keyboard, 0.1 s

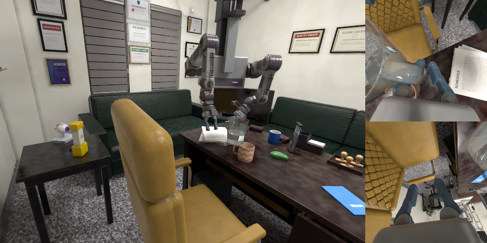R 174 336 911, 18 91 -38, 91 -1 41, 34. L 321 357 1072, -67 72 -17, 1 24 97, 5. Base. Camera 578, 1 32 95, 100 -4 0

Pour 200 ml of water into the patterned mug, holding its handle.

L> x5
